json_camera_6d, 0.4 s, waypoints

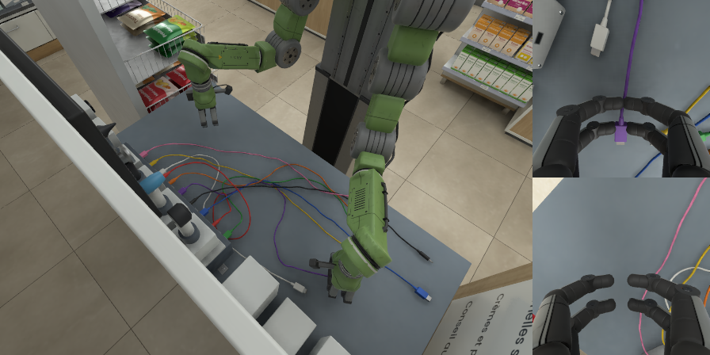R -197 -203 999, -1 52 86, 20 84 -51, 15, tips 19 -16 130, 18 16 130, -18 16 131, -18 -16 131. L 188 274 762, -1 52 85, 16 -84 52, 0, tips 19 8 130, 18 -4 130, -18 -14 129, -18 14 129. Base. Camera 821, 1 -52 -85
{"right": {"position": [-0.197, -0.203, 0.999], "rotation": [0.980, -0.167, 0.109, 0.199, 0.839, -0.506], "gripper": 0.015, "thumb": [0.019, -0.016, 0.130], "index": [0.018, 0.016, 0.130], "middle": [-0.018, 0.016, 0.131], "ring": [-0.018, -0.016, 0.131]}, "left": {"position": [0.188, 0.274, 0.762], "rotation": [-0.987, -0.145, 0.076, 0.163, -0.840, 0.518], "gripper": 0.000, "thumb": [0.019, 0.008, 0.130], "index": [0.018, -0.004, 0.130], "middle": [-0.018, -0.014, 0.129], "ring": [-0.018, 0.014, 0.129]}, "base": [0.000, 0.000, 0.000]}

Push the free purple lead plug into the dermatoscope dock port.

{"right": {"position": [-0.197, -0.203, 0.999], "rotation": [0.980, -0.167, 0.109, 0.199, 0.839, -0.506], "gripper": 0.015, "thumb": [0.019, -0.016, 0.130], "index": [0.018, 0.015, 0.130], "middle": [-0.018, 0.016, 0.131], "ring": [-0.018, -0.016, 0.131]}, "left": {"position": [0.122, 0.212, 0.734], "rotation": [-0.793, -0.523, 0.311, 0.609, -0.675, 0.417], "gripper": 0.000, "thumb": [0.018, -0.010, 0.116], "index": [0.018, 0.023, 0.105], "middle": [-0.018, 0.013, 0.110], "ring": [-0.018, -0.013, 0.110]}, "base": [0.000, 0.000, 0.000]}
